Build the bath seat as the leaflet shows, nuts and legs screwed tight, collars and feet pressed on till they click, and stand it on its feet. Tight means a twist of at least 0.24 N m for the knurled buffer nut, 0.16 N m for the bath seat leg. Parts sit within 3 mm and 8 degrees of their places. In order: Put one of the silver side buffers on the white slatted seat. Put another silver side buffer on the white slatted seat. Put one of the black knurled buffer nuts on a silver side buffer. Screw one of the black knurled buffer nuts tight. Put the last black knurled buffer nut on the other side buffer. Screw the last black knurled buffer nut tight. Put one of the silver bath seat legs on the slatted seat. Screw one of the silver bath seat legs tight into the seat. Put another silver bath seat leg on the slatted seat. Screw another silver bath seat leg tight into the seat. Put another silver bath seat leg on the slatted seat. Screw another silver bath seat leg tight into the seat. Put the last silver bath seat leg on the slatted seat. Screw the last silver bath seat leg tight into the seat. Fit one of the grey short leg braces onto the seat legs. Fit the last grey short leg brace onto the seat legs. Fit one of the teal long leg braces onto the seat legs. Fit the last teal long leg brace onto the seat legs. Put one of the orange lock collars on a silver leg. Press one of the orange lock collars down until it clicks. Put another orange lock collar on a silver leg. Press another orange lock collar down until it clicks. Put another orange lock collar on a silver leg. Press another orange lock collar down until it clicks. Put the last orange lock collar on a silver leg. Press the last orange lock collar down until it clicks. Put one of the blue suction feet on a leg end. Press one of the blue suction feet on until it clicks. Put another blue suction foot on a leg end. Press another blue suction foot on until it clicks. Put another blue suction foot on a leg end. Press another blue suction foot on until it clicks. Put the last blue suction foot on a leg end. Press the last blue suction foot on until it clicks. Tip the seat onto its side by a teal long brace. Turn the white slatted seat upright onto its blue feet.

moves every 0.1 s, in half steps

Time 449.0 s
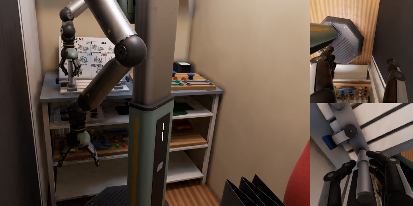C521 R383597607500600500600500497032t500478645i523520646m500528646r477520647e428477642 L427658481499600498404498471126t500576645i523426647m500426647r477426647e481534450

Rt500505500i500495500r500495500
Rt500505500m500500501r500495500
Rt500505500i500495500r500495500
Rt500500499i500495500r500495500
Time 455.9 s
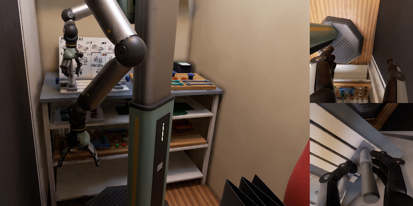C521 R386597609500600500447500415049t500468645i523530646m500535647r477530646e439494649 L427658481499600498404498471126t500576645i523426647m500426647r477426647e482534450

R502494498
R500474498m500497500
R500450498m500497500
R500418498e494436511
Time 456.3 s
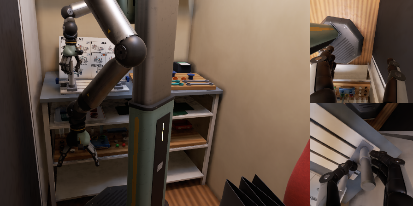C521 R386592609500600500447500415046t500468645i523530646m500532647r477530646e439491650 L427658481499600498404498471126t500576645i523426647m500426647r477426647e482534450

R502394500502500500500m500498500e487398510
R523392519502490500500m500498500e510386523
R550406539502478498500e544400538
R578436563500466498500m500499500e579432551
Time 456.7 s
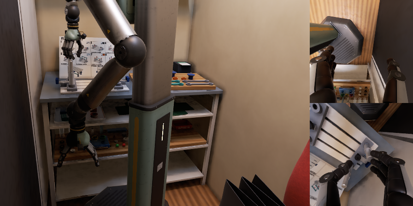C521 R391570613500600501454501411044t500468645i523530646m500530647r477530646e443468655 L427658481499600498404498471126t500576645i523426647m500426647r477426647e481534450

R597470580500456498500e602466555
R604488587500452498500e620484556
R607496589500452498500e627492547
R606502587500452498500e631498536
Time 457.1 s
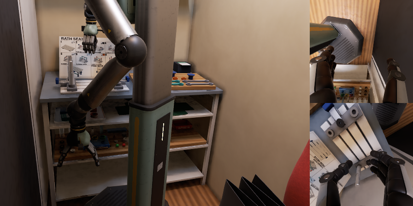C521 R413566632500600501487501401044t500468645i523530646m500530647r477530646e468463667 L428658481499600498404498471126t500576645i523426647m500426647r477426647e482534450

R602506581500452498500e629506525
R595514576500456498500e620514514
R583522568500462498500e602520505
R560528547502472500500
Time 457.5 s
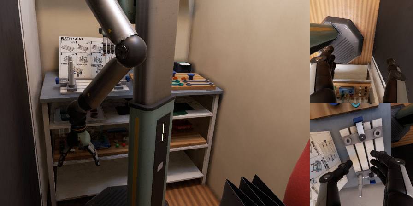C521 R433569650500600500520500402044t500468645i523530646m500530647r477530646e495466671 L428658481499600498404498471126t500576645i523426647m500426647r477426647e482534450

R537532527502482500500
R514520510
hold
hold
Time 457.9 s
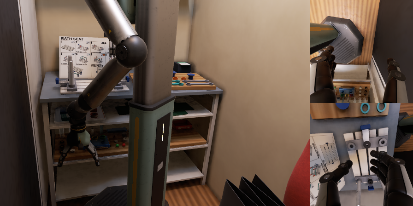C521 R437574654500600500528500404044t500468645i523530646m500530647r477530646e500469671 L428658481499600498404498471126t500576645i523426647m500426647r477426647e482534450

hold
hold
hold
hold
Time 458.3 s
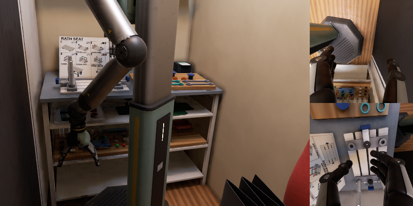C521 R437574654500600501527501404044t500468645i523530646m500530647r477530646e500469671 L428658481499600498404498471126t500576645i523426647m500426647r477426647e482534450

hold
R499498496
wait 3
B499498490
B497495473
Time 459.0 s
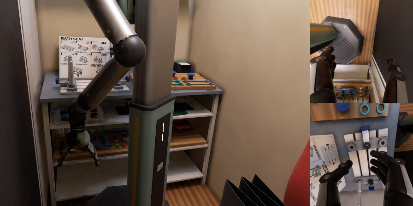C521 R440574655500600501525501403044t500468645i523530646m500530647r477530646e502469671 L427658483499600498404498473126t500576645i523426647m500426647r477426647e481534450

B494492458
B493490452
B494490455
B496494469
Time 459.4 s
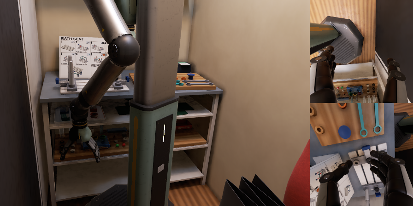C521 R464574661500600501512501401044t500468645i523530646m500530647r477530646e525469668 L427658492498600498401498486126t500576645i523426647m500426647r477426647e475534452

hold
hold
R491496495
hold
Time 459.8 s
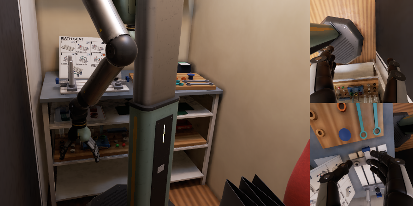C521 R463573660500600501512501401044t500468645i523530646m500530647r477530646e528469667 L426658492499600498401498487126t500576645i523426647m500426647r477426647e474534452

hold
hold
hold
hold
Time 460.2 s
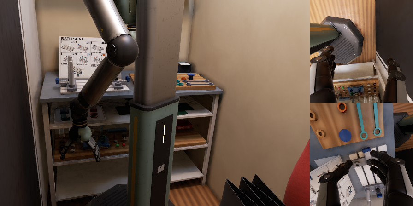C521 R464574661500600501511501401044t500468645i523530646m500530647r477530646e529469667 L426658492498600498401498487126t500576645i523426647m500426647r477426647e474534452

hold
R507480505500498500500
R517466518500492500500
R536466537500486500500
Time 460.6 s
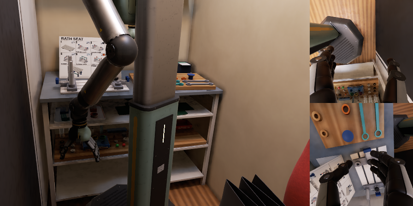C521 R466569664500600501516501401044t500468645i523530646m500530647r477530646e532468666 L426658492499600498401498487126t500576645i523426647m500426647r477426647e474534452

R551470557500478500500
R561480567498474500500
R564488573500474498500
R564496571500474498500
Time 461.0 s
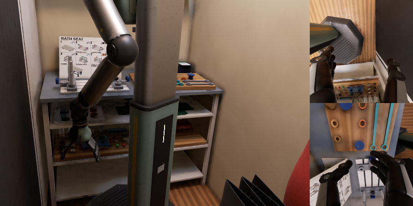C521 R480566679500600500534500406044t500468645i523530646m500530647r477530646e544469662 L426658492498600498401498487126t500576645i523426647m500426647r477426647e474534452

R562498571500472500500
R562500573502472500500
R564500573502472500500
R564502573502472500500
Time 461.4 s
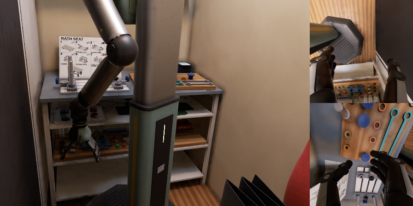C521 R493566696499600500553500415044t500468645i523530646m500530647r477530646e550471658 L426658492498600498401498487126t500576645i523426647m500426647r477426647e474534452

R564502571502474500500
R562506571500474498500e494494503
R562510571500472498500e485492508
R557514568502474500500e479496509
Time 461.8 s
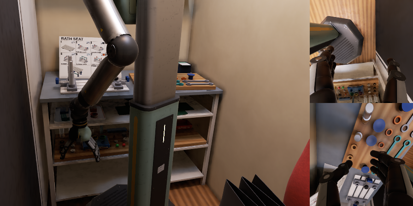C521 R507568713500600499569500428044t500468645i523530646m500530647r477530646e549470659 L426658492498600498401498487126t500576645i523426647m500426647r477426647e474534452

R552522561502478500500
R539526543502484498500
R519526521502490500500
R507516507502496500500
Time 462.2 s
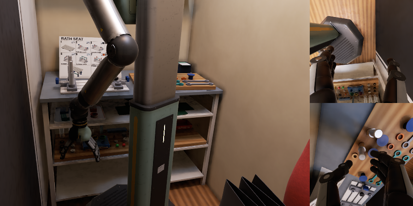C521 R513574721500600499576500435044t500468645i523530646m500530647r477530646e544471662 L426658492498600498401498487126t500576645i523426647m500426647r477426647e474534452

hold
hold
hold
hold
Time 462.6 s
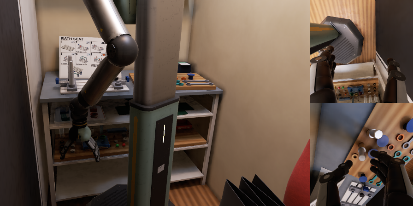C521 R514575721500600500576500435044t500468645i523530646m500530647r477530646e544471662 L426658492498600498401498487126t500576645i523426647m500426647r477426647e474534452

R501520496
R501544496e490524503
R502564498
R500572498
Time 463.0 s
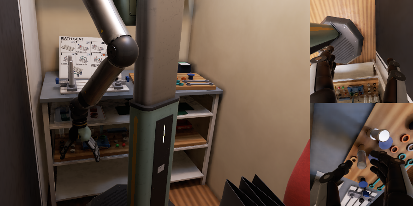C521 R514586721500600500576500435044t500468645i523530646m500530647r477530646e541475663 L426658492498600498401498487126t500576645i523426647m500426647r477426647e475535452

R500568498
R500560498
R500544498
R502528498
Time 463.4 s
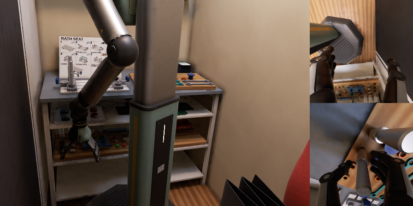C521 R514598721500600500576500435044t500468645i523530646m500530647r477530646e536480665 L426658492498600498401498487126t500576645i523426647m500426647r477426647e475535452

R501512496
hold
hold
R500498498
Rt500501500i500499500m500498500r500499500
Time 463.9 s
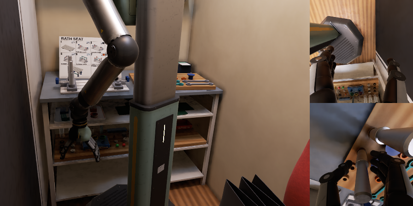C521 R514599721500600500576500435044t500468645i523530646m500530647r477530646e535481665 L426658492498600498401498487126t500576645i523426647m500426647r477426647e475535452

Rt500505500i500495500m500495500r500495500
Rt500508500i500492500m500491500r500492500
Rt500511500i500489500m500489500r500489500
Rt500511500i500489500m500488500r500489500
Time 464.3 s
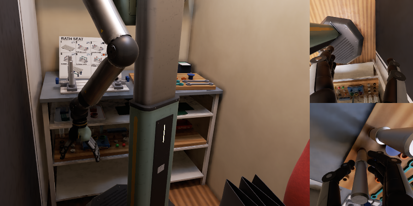C521 R514599721500600500576500435029t500476645i523522646m500522647r477522646e535481665 L426658492498600498401498487126t500576645i523426647m500426647r477426647e475535452

Rt500502500i500499500m500499500r500499500
Rt500504498i500501499m500497498r500500499
Rt500507497i500500499m500494497r500500499
R500494498t500509497i500498499m500493497r500498499
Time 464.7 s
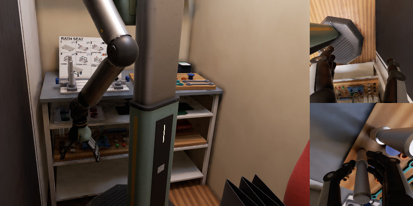C521 R514599721500600500576500435027t500478644i523520646m500523647r477519646e535481665 L426658492498600498401498487126t500576645i523426647m500426647r477426647e475535452

R500480498t500509497i500496499m500491497r500496499
R499468496
R499462496t500507498m500489498
R499466496m500489497
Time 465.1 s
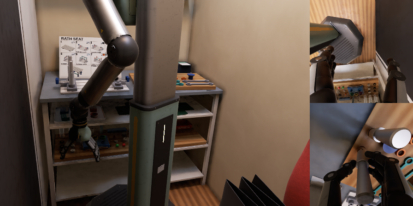C521 R514593721500600500576500435026t500480644i523517645m500524647r477516645e538479664 L426658492498600498401498487126t500576645i523426647m500426647r477426647e475535452

R500480498i500499500
R500492498t500507498m500488497r500499500
hold
hold
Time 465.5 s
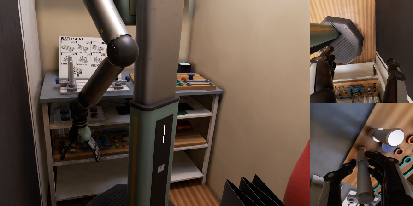C521 R514592721500600500576500435026t500480644i523516645m500523647r477515645e539478664 L426658492498600498401498487126t500576645i523426647m500426647r477426647e475535452

R491480491500492500500
R477462481500484500500
R452460463500468500500
R427466446500450500500
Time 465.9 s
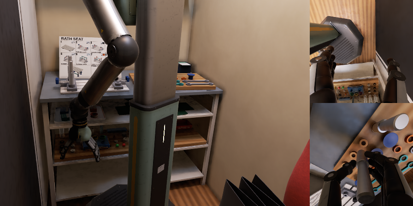C521 R506585716500600500587500450026t500479644i523516645m500523647r477515645e541475663 L426658492498600498401498487126t500576645i523426647m500426647r477426647e475535452

R409476435500436500500
R400486430500430500500
R396492429500428500500
R398496429498428500500e454490519
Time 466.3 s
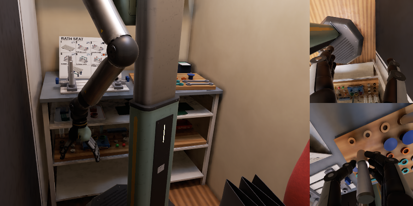C521 R484583701500600501600500501026t500480644i523516645m500523647r477515645e539474664 L426658492498600498401498487126t500576645i523426647m500426647r477426647e475535452

R396498427498428500500e443488521
R396498427500428500500
R398498427500428500500
R396496427500428500500
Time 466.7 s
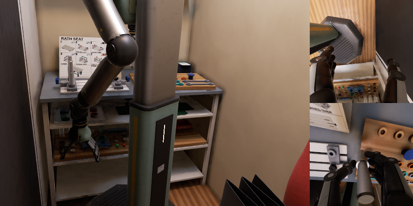C521 R462583685500600500584500554026t500480644i523516645m500523647r477515645e524472668 L426658492498600498401498487126t500576645i523426647m500426647r477426647e474534452

R398500429500430500500
R400504430500430500500e408494510
R409512435500436500500e408498504
R420520443500446500500e413504497
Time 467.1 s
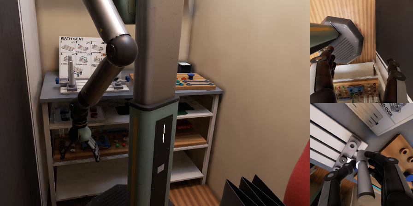C521 R441585671500600501548499588026t500480644i523516645m500523647r477515645e505471670 L426658492498600498401498487126t500576645i523426647m500426647r477426647e474534452

R445526460498464500500
R470526478498480502500
R491516491500492502500
hold
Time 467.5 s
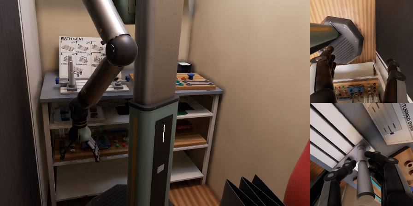C521 R435590666500600500535500594026t500480644i523516645m500523647r477515645e495474669 L426658492498600498401498487126t500576645i523426647m500426647r477426647e475534452

hold
R502498498i500499500m500487496
hold
R499502496502500500500
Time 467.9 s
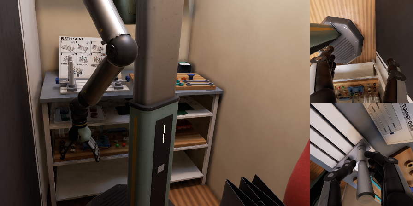C521 R435590666500600500535500594026t500479644i523515645m500523647r477515645e495474669 L426658492498600498401498487126t500576645i523426647m500426647r477426647e475534452

R499508496504500499500
R499510496504500499500
R499508496504500499500
R499508496504500499500
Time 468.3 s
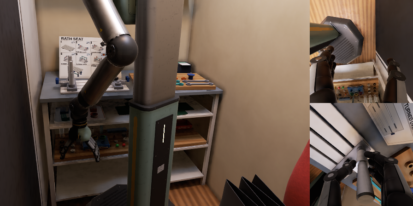C521 R435593666500600503535497594026t500479644i523515645m500523647r477515645e494475668 L426658492498600498401498487126t500576645i523426647m500426647r477426647e475534452

R502508498
R502508498
R500508498
R500510498
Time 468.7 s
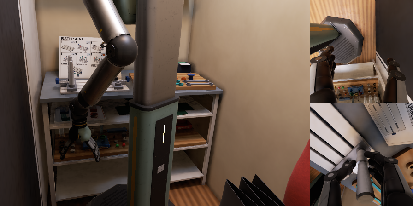C521 R435595666500600503535497594026t500479644i523515645m500523647r477515645e493476668 L426658492498600498401498487126t500576645i523426647m500426647r477426647e475534452

R500510498
R500508498
R502496498
R502496498
